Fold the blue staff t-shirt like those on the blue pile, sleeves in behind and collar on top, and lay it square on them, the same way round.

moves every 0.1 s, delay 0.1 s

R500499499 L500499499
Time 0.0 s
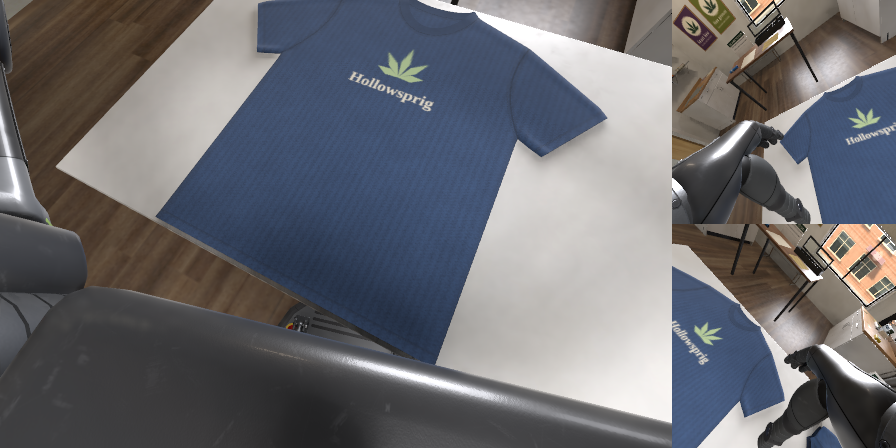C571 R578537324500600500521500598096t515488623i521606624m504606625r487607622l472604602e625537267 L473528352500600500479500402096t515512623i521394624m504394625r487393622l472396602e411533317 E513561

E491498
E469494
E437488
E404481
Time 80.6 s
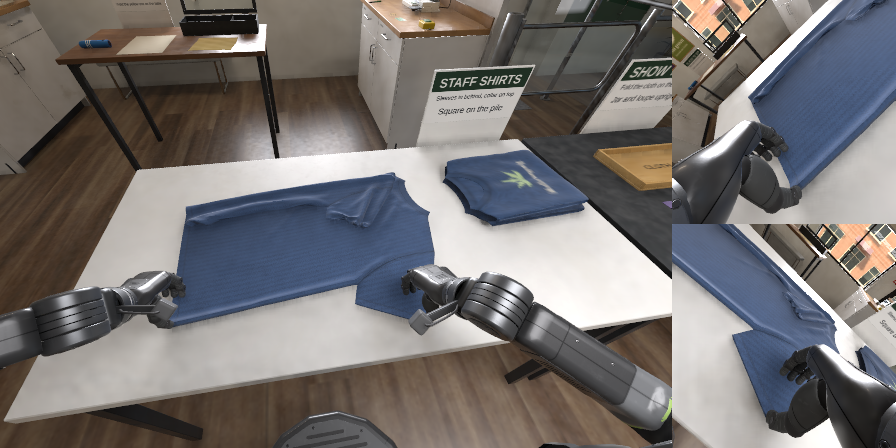C548 R546633320499600502468498595051t515513624i521580625m504580625r488581622l473583610e619601254 L418633316500600502508502400052t515486624i521420625m504419625r487420621l472418609e367555240 E491546

hold
hold
R500501500 L500501500
R500504500 L500504499
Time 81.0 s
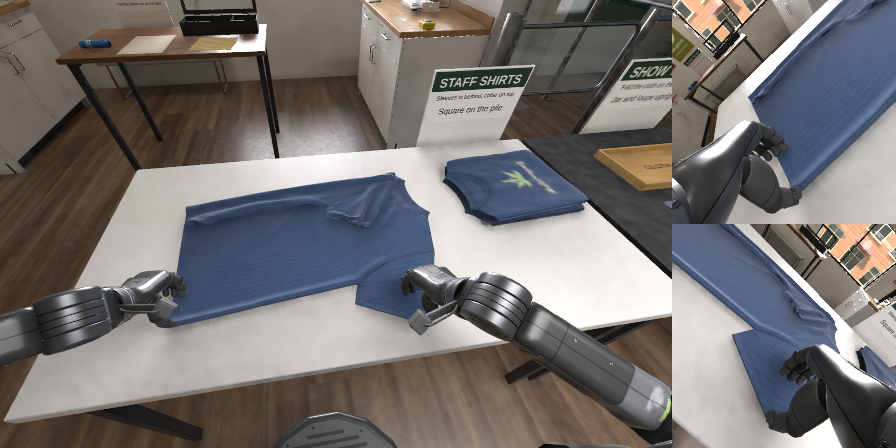C548 R546634320499600502468498595051t515513624i521580625m504580625r488581622l473583610e619601254 L418633316500600502508502400052t515486624i521420625m504419625r487420621l472418609e367555240 E491546

R501507499 L501508498
R501509498 L501509498
R501509498 L501509498
R501508499 L500508499
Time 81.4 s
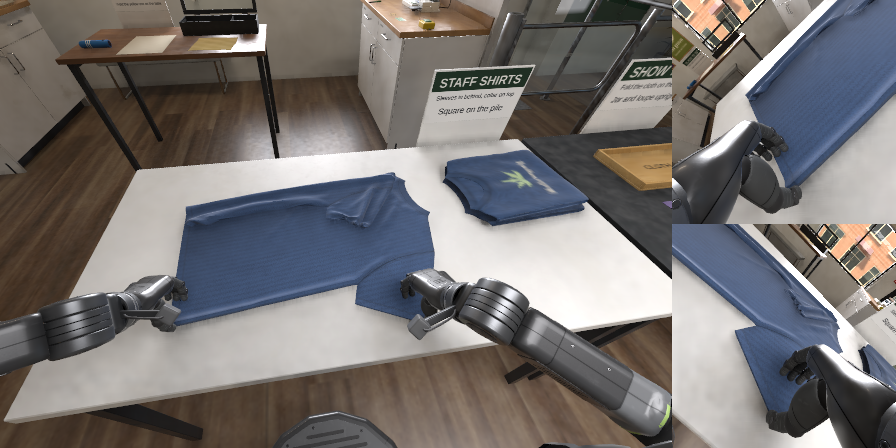C548 R546637319499600502467498595051t515513624i521580625m504580625r488581622l473583610e619602252 L419637315500600502507502400052t515486624i521420625m504419625r487420621l472418609e368556240 E491546

R500506499 L500506499
R500504499 L500504499
Rm500501500
R500502500499499500500 L500502500
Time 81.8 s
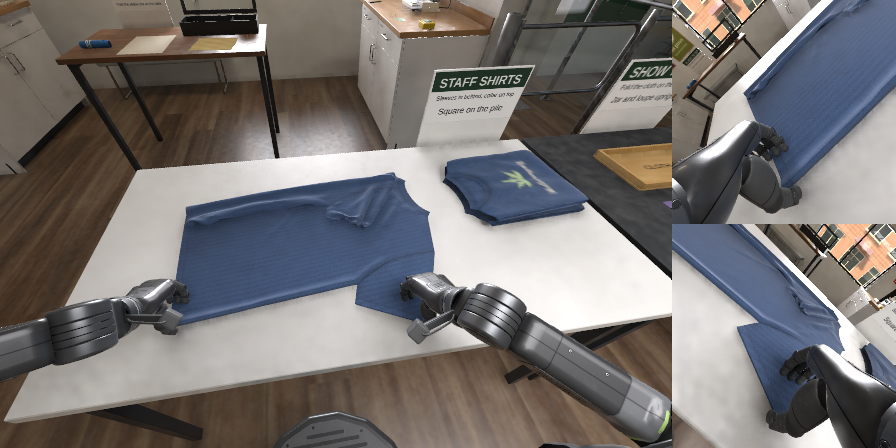C548 R546639319499600502468498595051t515513624i521580625m504580625r488581622l473583610e619602251 L419639315500600502507502400052t515486624i521420625m504419625r487420621l472418609e368557241 E491546

hold
Rm501500500 Lm500501500
Rt500503500i500497500m501498500r500497500l500499500 Lt500496500i500503500m500503500r500503500l500502500
R500502501t500505500i500495500m500495500r500495500l500496500 L500502501t500494500i500505500m500505500r500505500l500505500
R499502502r500495500 L500502502t500495500
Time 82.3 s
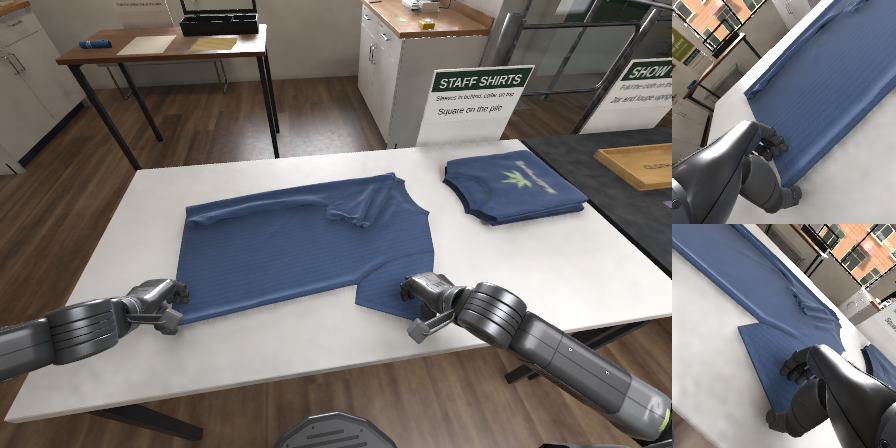C548 R546639319499600502467498594050t515514624i521579625m504579625r488579622l473582610e619602251 L419639315500600502508502400050t515486624i521421625m504420625r487421621l472419609e368557241 E491546

R499502503t500505500i500495500m500496500r500495500l500497500 L500502503t500495500i500505500m500505500r500505500l500505500
R499502504t500504500i500496500m500496500r500494500l500497500 L500502503t500496500i500505500m500504500r500505500l500505500
R499502504t500504500i500496500m500496500r500494500l500496500 L500502504t500496500i500505500m500504500r500505500l500505500
R499502503t500504500i500496500m500496500r500494500 L500502504t500496500i500505500m500504500r500505500l500505500
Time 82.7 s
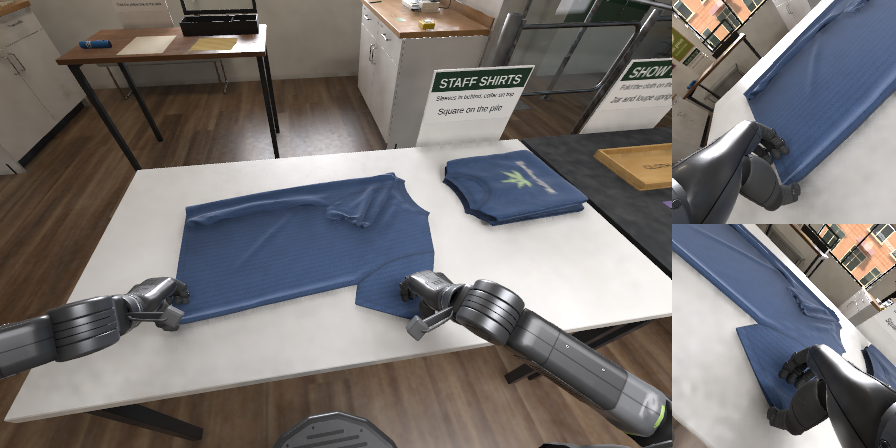C548 R545639320499600502467498594041t515518624i521574625m504573625r488572622l472578610e619602252 L419639316500600502507502400041t515482624i521426625m504426625r487428621l472426609e368557242 E491546

R499502503t500505500i500496500m500496500r500494500l500496500 L500502503t500495500i500505500m500504500r500504500l500505500
R499502503i500496500m500496500r500494500l500496500 L500502503t500495500i500505500m500504500r500504500l500505500
R500502503t500505500i500496501m500496501r500494500l500496500 L499502503t500495500i500505500m500504501r500504500l500505500
R500502504t500506500i500496501m500496501r500494500l500496500 L499502503t500494500i500505500m500504501r500504500l500505500
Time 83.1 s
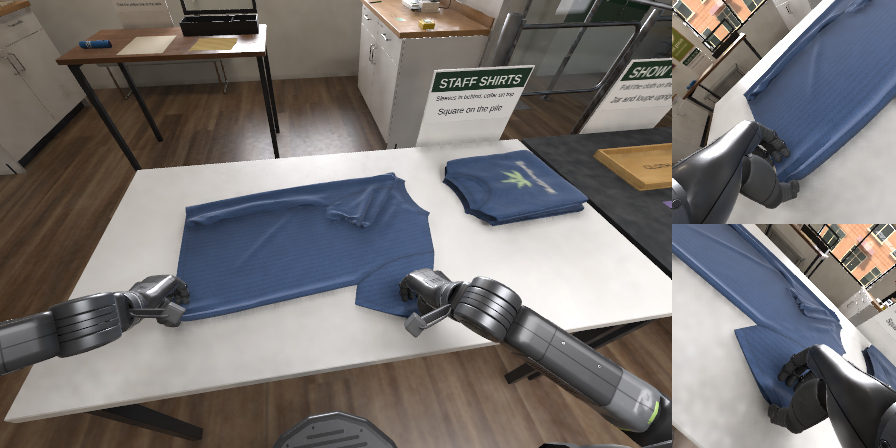C548 R545639321499600502467498594033t515520625i521569625m504569625r488565622l472573610e618603253 L418639317500600502508502400033t515478625i521431625m504431625r488433621l472432609e368557243 E491546

R499502504t500506500i500495500m500496500r500494500l500495500 L500502503t500494500i500506500m500505500r500504500l500505500
R499503503t500505500i500494500m500495500r500494500l500495500 L500502503t500494500i500506500m500505500r500504500l500505500
R500503503t500505500i500494500m500495500r500494500l500494500 L500502503t500494500i500506500m500505500r500504500l500505500
R500502503t500506500i500494500m500496500r500494500l500494500 L500502503t500495500i500506500m500505500r500505500l500506500
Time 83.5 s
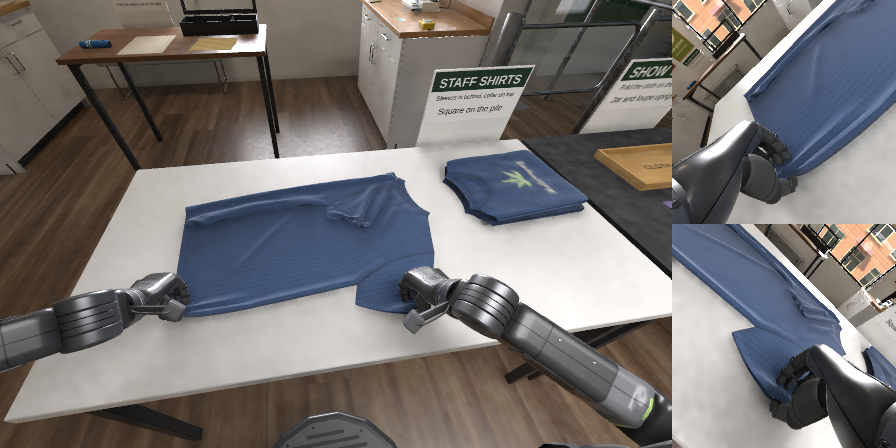C548 R545639322499600502467498594021t515527625i521563626m504563625r488557622l472567610e617604254 L418639318500600502508502400020t515471625i521437626m504436625r488438621l472438609e368557243 E491546

R500503502t500506500i500494500m500495500r500494499l500494500 L500503503t500494500i500507500m500505500r500505500l501506500
R500503502t500506500i500493500m500495500r500494499l500494500 L500503502t500494500i500507500m500505500r500505500l501506500
Rt500506499i500493499m500495500r500495500l500494500 Lt500494500i500507500m500505500r500505500l500506500
Rt500506500i500492499m500495500l500494500 Lt500493499i500508499m500505500r500505500l500506500
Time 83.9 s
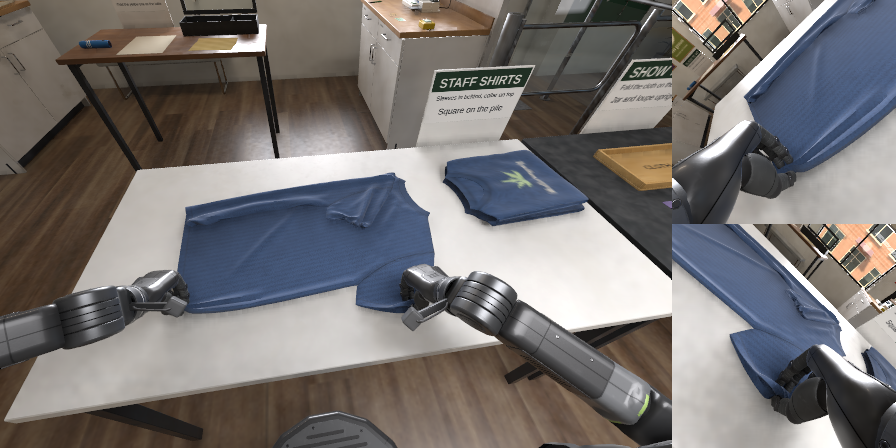C548 R544639324499600502467497594007t515534625i521556626m504557625r488550621l472559610e617604254 L418639320500600503507503400008t515465625i521443626m504442626r487444621l473446609e369557244 E491546

Rt500505500i500493499m500495500r500498500l501494500 L500503499t500493499i500508498m500506499r500505500
Rt500505500i500497499m500495500l501494500 Lt500492499i500503498m500506499r500505500
Rt500508499i500500499m500495500l500495499 Lt500497499i500502499m500506500r500505500
Rt500505499m500494499 Lm500506500
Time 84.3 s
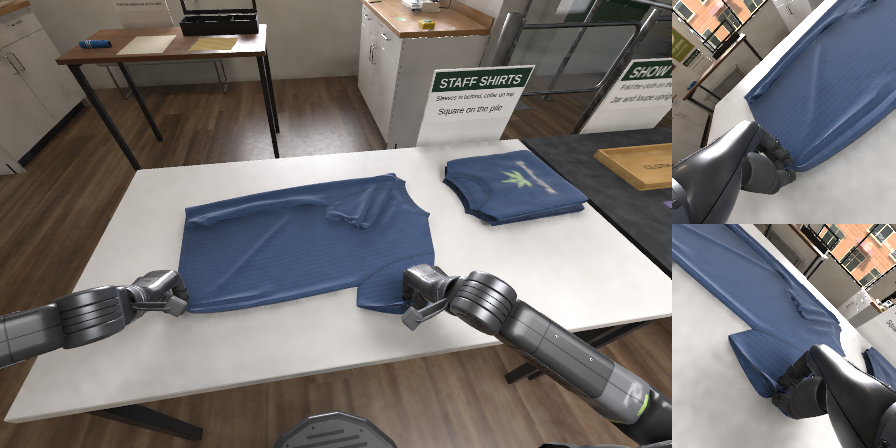C548 R544639324499600502467498594000t515536626i521551626m504552626r488547622l473551610e617604255 L418639320500600503507503400003t515464626i521446626m504447626r487451622l472451609e369557244 E491546

Rt500508498i500495499m500498499 Lt500491498i500505499m500501499
Rt500513496i500492497m501498498 Lt501486496i500507498m500501498
Rt501516495i499491497m501497498 Lt501482495i499508497m501502498
hold
hold
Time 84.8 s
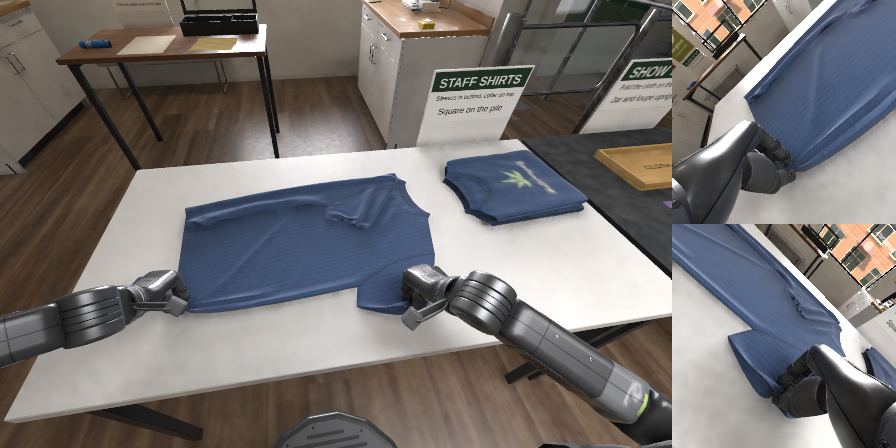C548 R544639323499600502467498594000t516537626i522551626m504551625r488547622l472549609e617604255 L418639320500600503507503400002t515463626i521446626m504447626r487453622l472451609e369557244 E491546

Lm500504498
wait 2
L499503500
Rt502522492i499487495m500494498 Lt502477491i499513495m500506497
Rt504535483i498480490m500491495 Lt504465483i499520491m501510495
Rt505544475i496475487m501488494 Lt506455475i498525488m501513494
Rt505544475
Rm501488494 Lt506456474
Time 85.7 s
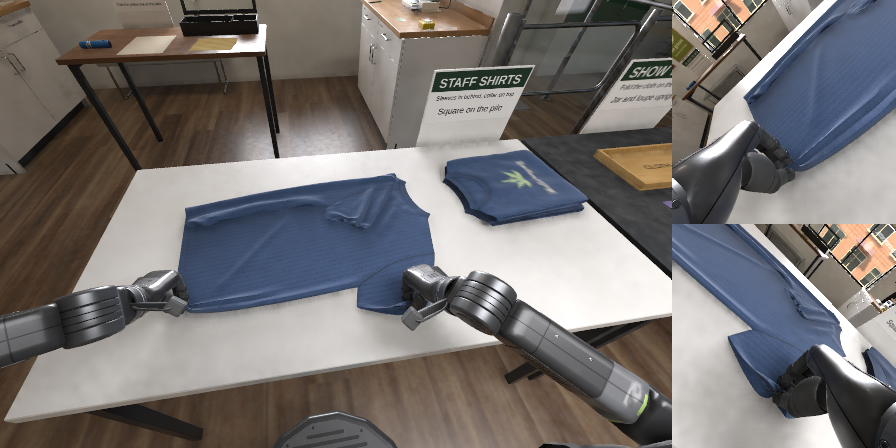C548 R544639323499600502467498594000t515539625i521551626m504550625r488547622l472549609e617604255 L418639320500600502507502400000t515462625i520446626m504447626r487453622l472451609e369557244 E491546

Rt505543475i496474487 Lt506455474i497526487m502513493
hold
hold
hold
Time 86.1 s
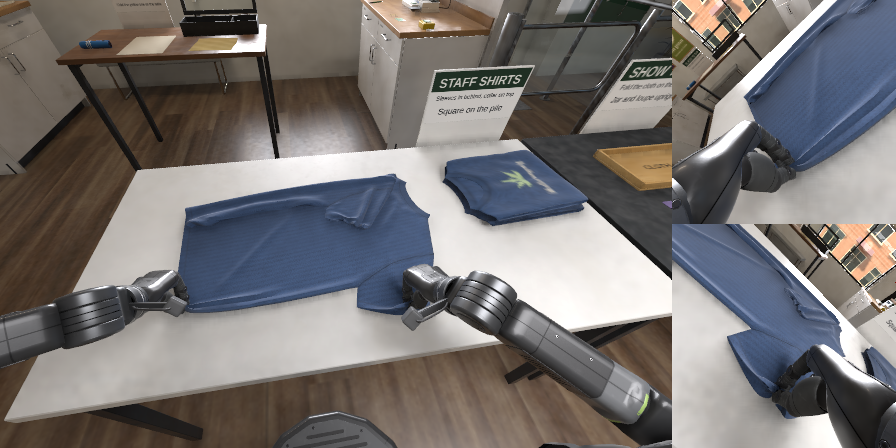C548 R544639324499600502467498594000t517539625i522551626m508550625r488547622l472549609e617604255 L418639320500600502507502400000t517462625i522446626m508447626r487453622l472451609e368557244 E491546

hold
hold
R499497502 L500500501498500500500
R499490505 L500497502
R498484508499501500500 L499494503497500500500
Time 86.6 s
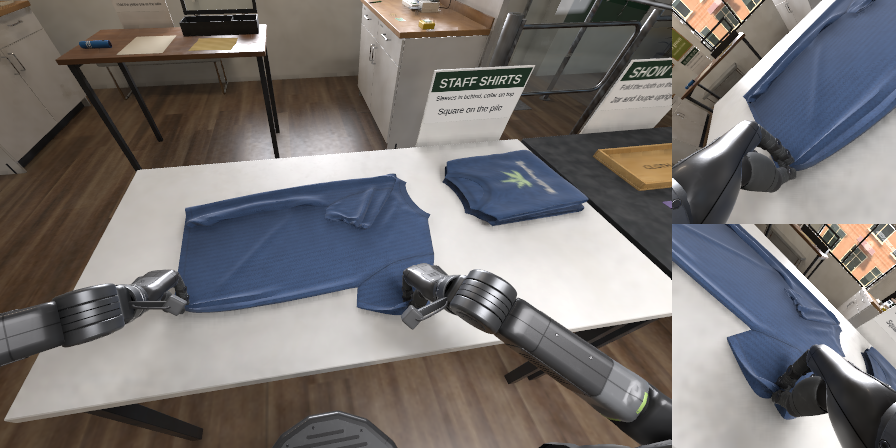C548 R544638324499600502467498594000t517539625i522551626m508550626r488547622l472549609e616604255 L418638320500600501507501400000t517462625i522446626m509447626r487453622l472451609e369557244 E491546

R498481509 L499492504497499500500
R497480511498500500500 L499491505497499500500
R497479514498500499500 L499490505497499500500e501492506
R496479517 L499489506497499500500
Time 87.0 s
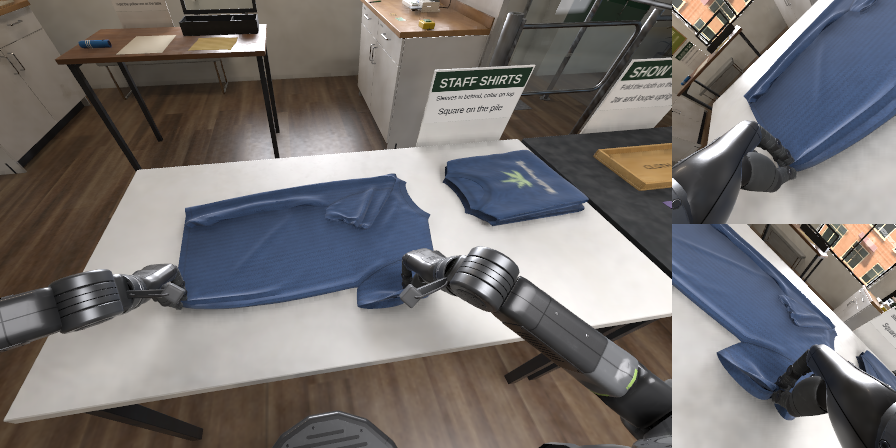C548 R543629328500600500467500595000t517539625i522551626m508550626r488547622l472549609e615604262 L418635321500600497508497400000t517462625i522446626m509447626r487453622l472451609e369555245 E491546

R495478520498500500500 L499490507496500500500
R494478524498500500500 L498490509496500500500
R494479527498500499500 L497490510496499500500
R493481530 L497491510495499499500
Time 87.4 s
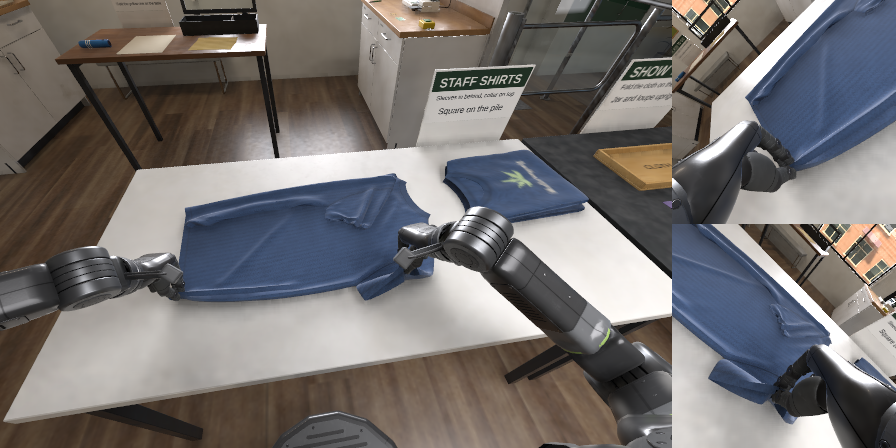C548 R541620337501600497468503595000t517539625i522551626m508550626r488547622l472549609e609604274 L417631324500600491509491401000t517462625i522446626m509447626r487453622l472451609e369552248 E491546

R491482534499501500500 L498491511495499499500
R491485536498501499500 L497492513496499500500
R490487538 L497493513496499500500
R490490541499500500500 L497494514496499500500
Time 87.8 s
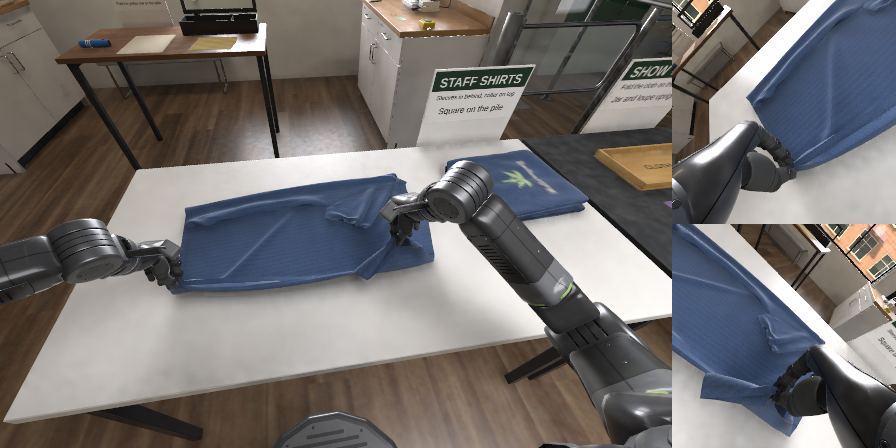C548 R537613352502600494468506595000t517539625i522551626m508550626r488547622l472549609e600602288 L416627329502599484511484402000t517462625i522446626m509447626r487453622l472451609e371550252 E491546

R490494540499500500500 L497496513496499500500
R490496541499501500500 L497498513495499500500
R490500541499501499500 L497499513495499499500
R490504541499501499500 L497500514496499499500e508496516
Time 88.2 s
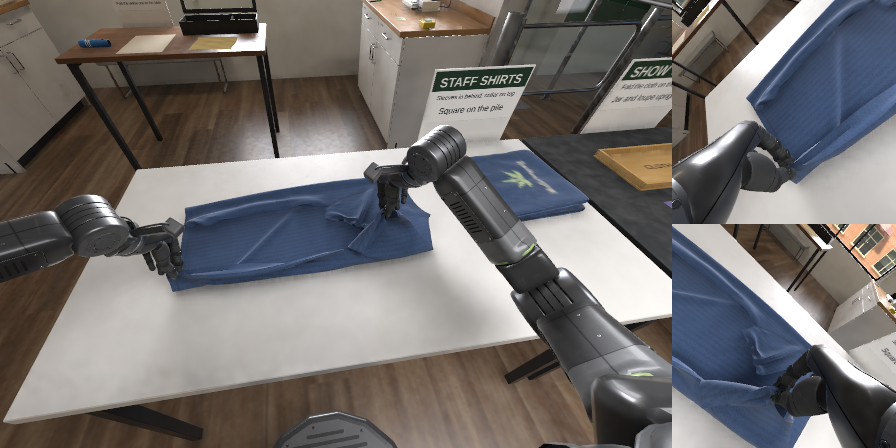C548 R532611370502600491469509595000t517539625i522551626m508550626r488547622l472549609e589597300 L414626334503597477512477403000t517462626i522446626m509447626r487453622l472451609e373549258 E491546

R490507539 L497501513496499500500
R492510536500500500500 L497502511496499500500
R493513533499500500500 L498504510496499500500
R493515530499501500500 L498505510496500500500
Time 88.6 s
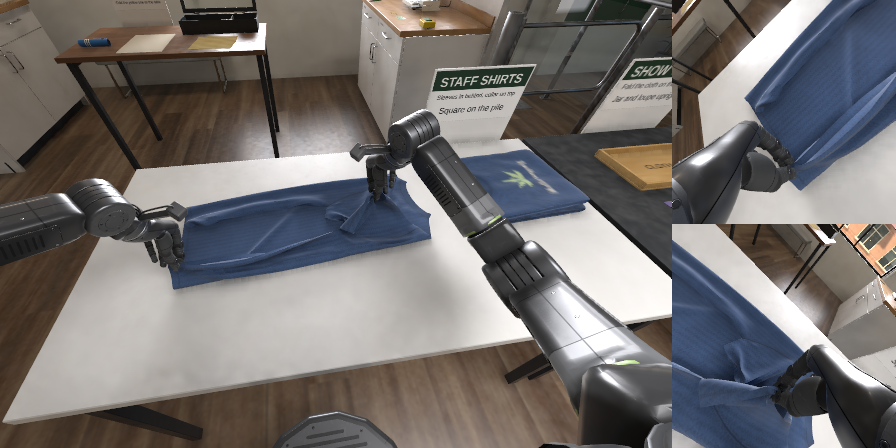C548 R527615387503599488469512594000t517539625i522551626m508550626r488547622l472549609e578591309 L413628340504596471513471405000t517462626i522446626m509447626r487453622l472451609e377548264 E491546

R493516528500501499500 L498505509496500499500
R495518524500500499500 L499506507497499499500
R496519521500500500500 L499507506497499500500
R497518517500501500500 L500506505497499500500
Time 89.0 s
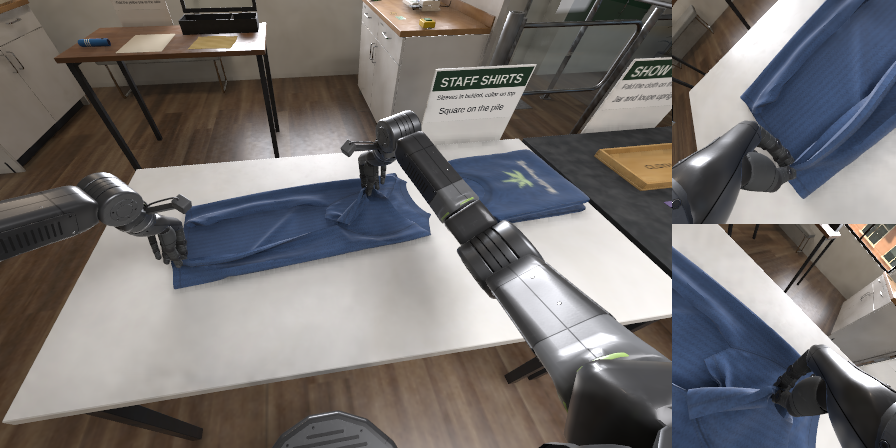C548 R524622398504599486470515594000t517539625i522551626m508550626r488547622l472549609e567586314 L412631343505594465513465407000t517462626i522446626m509447626r487453622l472451609e380550269 E491546

R497518514500501500500 L500506504497499500500
R498517511500500500500 L500506503497500500500
R499516508499500499500 L500505503497500499500
R499514506 L500504502498499500500
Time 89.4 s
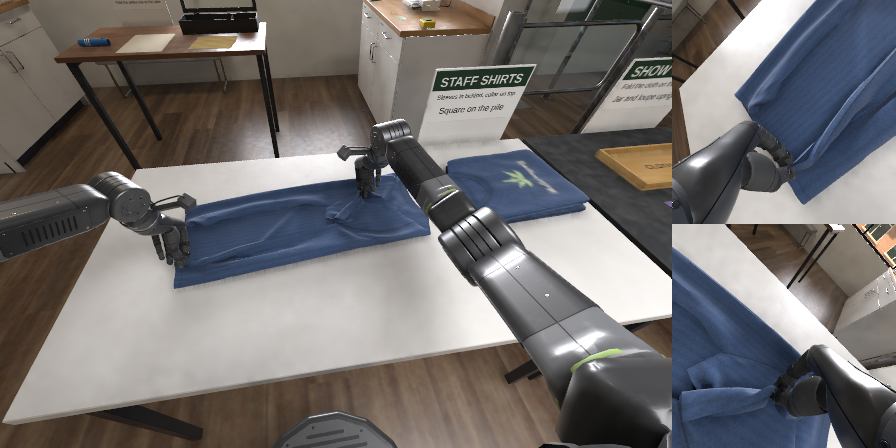C548 R523630404505599484470517594000t517539625i522551626m508550626r488547622l472549609e559581317 L411634345506592461514460409000t517462626i522446626m509447626r487453622l472451609e383552273 E491546

R499512504 L500504501498499500500
R501507501
hold
hold
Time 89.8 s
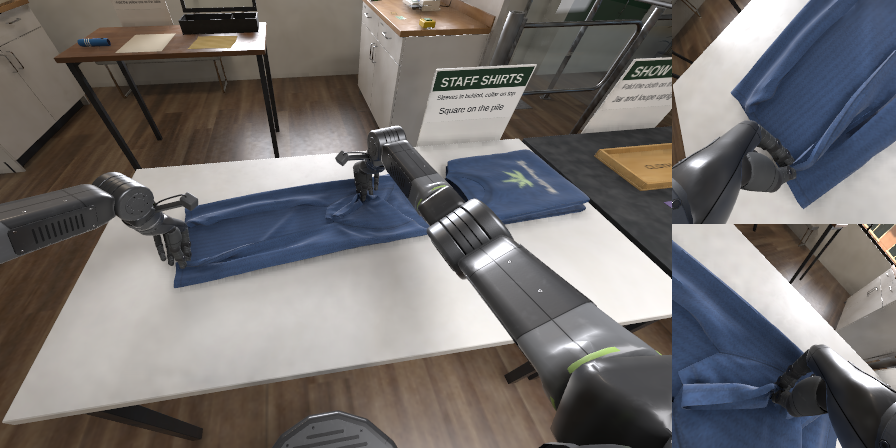C548 R522635406505598484471517594000t517539625i522551626m508550626r488547622l472549609e554578318 L411635346507591459514458410000t517462626i522446626m509447626r487453622l472451609e384553275 E491546

hold
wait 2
R501498498 L501499499
R501498497 L501499498
hold
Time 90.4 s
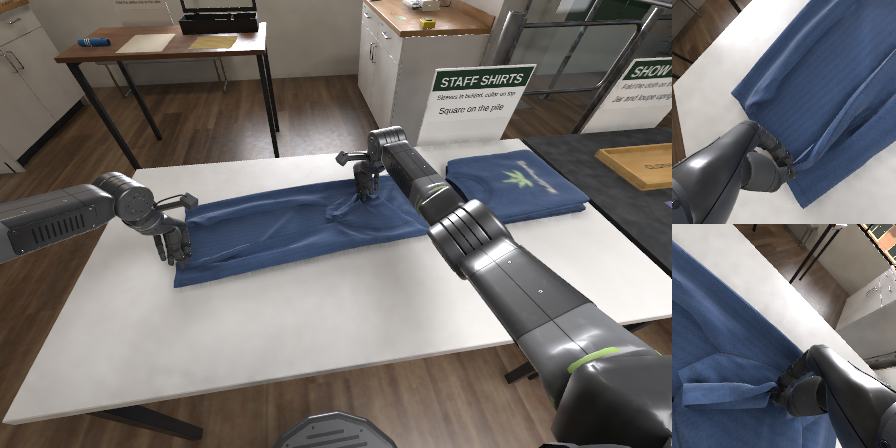C548 R522635406505599484471517594000t517539625i522551626m508550626r488547622l472549609e554578318 L411635346507591459514458410000t517462626i522446626m509447626r487453622l472451609e384553275 E491546

hold
hold
hold
hold
hold
L501498499
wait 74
Lt504456474i497525487
Rt502533483i497483492m497494495r499505501l499505501 Lt502466482i498517492m496508495r499495501l499495501
Rt499507495i499502498m497508499r499516501l499511502 Lt500492495i499499498m496494500r499484501l498488501
